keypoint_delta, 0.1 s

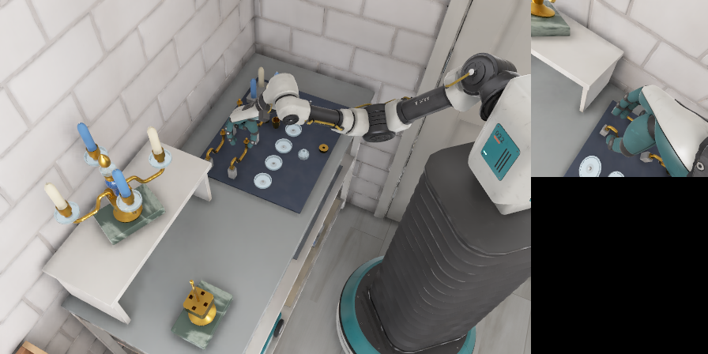R -80 1060 877, -9 97 -23, -95 -1 32, 36, tips 15 20 124, 24 70 126, 6 72 125, -10 40 66, -21 39 60. Base. Camera 1272, -1 82 58, 100 1 0

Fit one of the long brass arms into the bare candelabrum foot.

R481547521484500501507500500t500506500i500496500m500496500r500500500l500500500 B500500500
